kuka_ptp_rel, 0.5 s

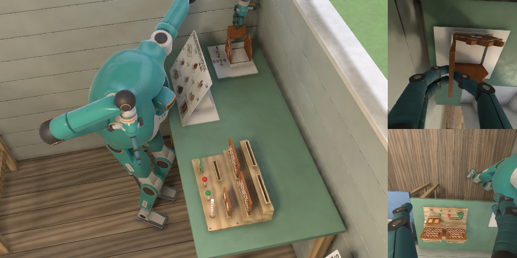R joints 81 134 -30 120 -42 111 82, 202 -398 1217, -1 0 -100, -59 81 0, 126, tips 0 -84 140, 12 83 141, -12 83 141. L joints 91 110 -85 70 -71 99 -79, 318 656 1041, -16 -6 -99, 50 -87 -3, 2, tips 0 8 145, 12 -10 146, -12 -11 146. Torso joints 462. Base. Camera 752 -1208 2422, -23 60 -76, 94 33 -3

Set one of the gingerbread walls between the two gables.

L: PTP_REL {A1 -1.15, A2 -0.18, A3 -0.56, A4 1.72, A5 -0.67, A6 -1.88, A7 1.13}
L: GRIP(0.0)
L: SET_index({index_x 0.0, index_y 1.1, index_z -0.8})
